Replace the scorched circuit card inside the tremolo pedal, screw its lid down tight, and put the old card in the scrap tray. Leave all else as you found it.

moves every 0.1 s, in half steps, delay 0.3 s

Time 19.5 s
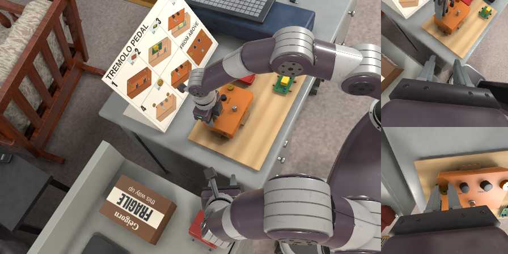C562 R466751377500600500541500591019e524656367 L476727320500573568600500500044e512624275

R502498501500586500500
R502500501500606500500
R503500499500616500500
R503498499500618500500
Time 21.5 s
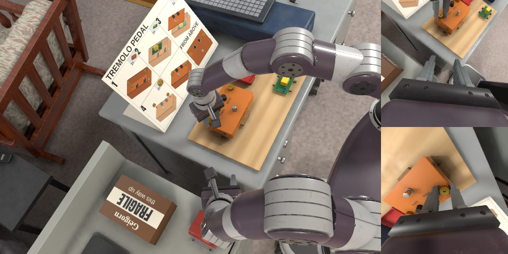C562 R466752377500600500410500457030e524657367 L477727320500573568600500500044e512625275

R502498501500616500500
R502498501500618500500
R502500501500618500500
R503498499499608502470
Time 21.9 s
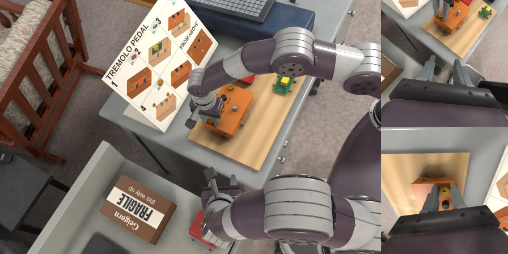C562 R466751377500600500410500544030e524656367 L477727320500573568600500500044e512625275

R503498499499566502500
R502498501500524500500
hold
R502498501500490500500
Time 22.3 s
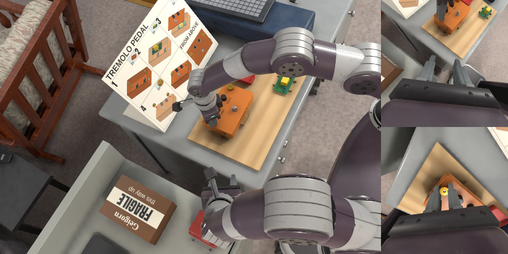C562 R466752377500600500471500596020e524657367 L476727320500573568600500500044e512625275

R502498501500450500500
R502496501500406500500
R502496501500386500500
R502498501500384500500
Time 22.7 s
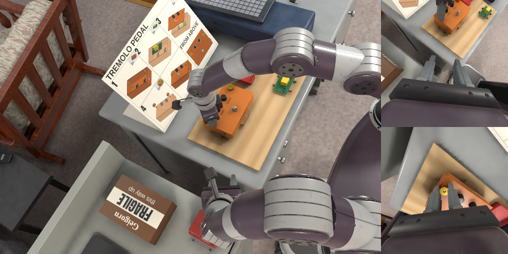C562 R466752377500600500468500595020e524657367 L477727320500573568600500500044e512625275

R502496501500384500500
R502496501500382500500e497494501 Le500500500
R502496501500382500500
R502496501499384502500
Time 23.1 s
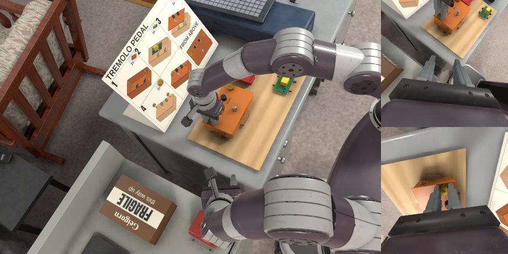C562 R466752377500600500408500538020e524657367 L477727320500573568600500500044e512625275

R502496501499384502500
R502498501502382501500
R504498501502382501500
R504498501500384500500
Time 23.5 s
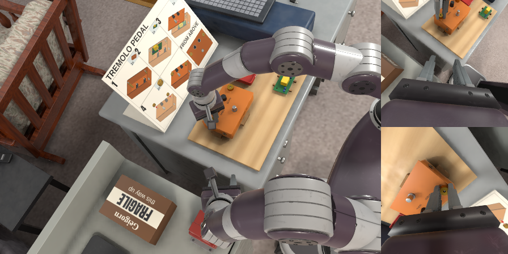C562 R466752377500600500412500452020e523656367 L476727320500573568600500500044e512625275

R504498499500384500500
R504498499502382501500
R504498501502384501500
R504498501503384499500
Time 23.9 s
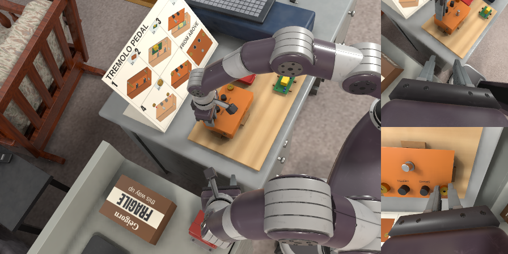C562 R466752377500600500483500401020e524656367 L476727320500573568600500500044e512625275

R504498501502382501500
R504498501502382501500
R504498501502382501500
R504498501502382501500
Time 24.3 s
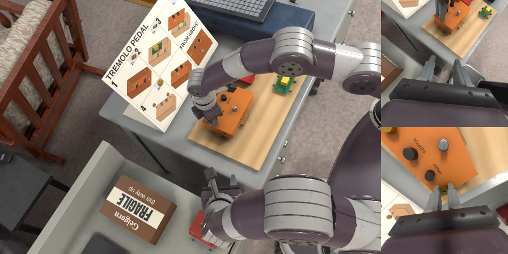C562 R466752377500600500566500425020e524656367 L476727320500573568600500500044e512625275

R504498501502382501500
R502498501502382501500
R502498501500382500500
R502498501500388500500
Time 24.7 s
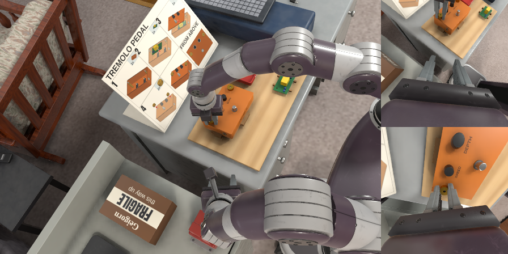C562 R466751377500600500600500504020e524656367 L476727320500573568600500500044e512625275

R502498501502406501500
R502498501501430503500
R502498501499462502500
R502498501500488500500
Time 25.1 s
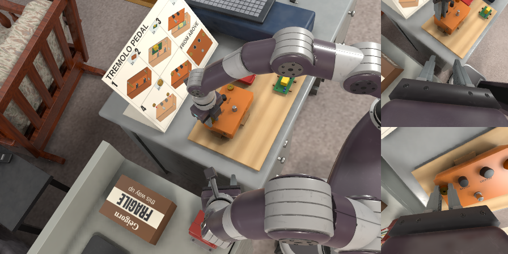C562 R466751377501600500562500578020e524656367 L477727320500573568600500500044e512625275

hold
hold
R502498501500528500510
R502498501500558500500
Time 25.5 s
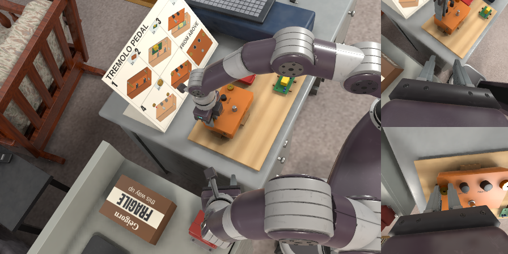C562 R466751377500600500541500591020e524656367 L477727320500573568600500500044e512625275

R502498501500586500500
R502498501500606500500
R502498501498614499500
R502498501498618499500
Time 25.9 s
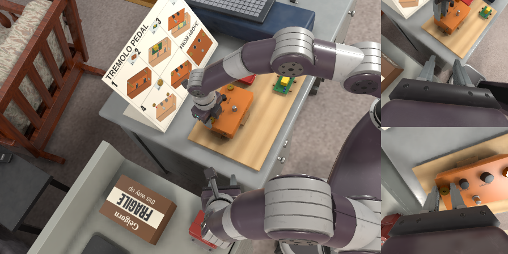C562 R466751377500600500566500575030e524656367 L477727320500573568600500500044e512625275

R502498501500618500500
R503498499500618500500
R503498499500616500500
R502498501500616500500
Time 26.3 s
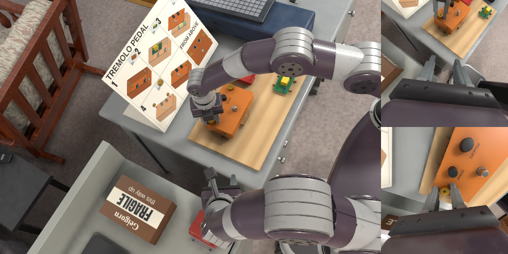C562 R466751378500600500600500498030e524656367 L477727320500573568600500500044e512625275

R502498501500618500500
R502498501498618499500
R503498499498618499500
R504498499500616500500
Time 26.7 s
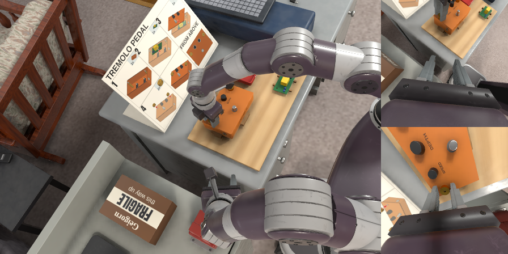C562 R466751378500600500561500421030e524656367 L477727320500573568600500500044e512625275

R502498501500616500500
R502498501499616502500
R502498501499616502500
R502498501498616499500
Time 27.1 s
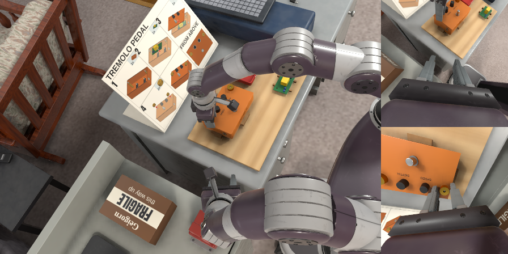C562 R466751377500600500476500403030e524656367 L477727320500573568600500500044e512625275

R502498501498618499500
R502498501500618500500
R503498499500616500500
R503498499499616502500
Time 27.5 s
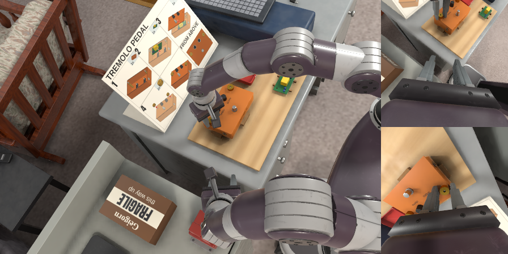C562 R466751377500600500409500458030e524657367 L477727320500573568600500500044e512625275

R502498501499616502500
R502498501500616500500
R502500501500618500500
R502500501500610500470
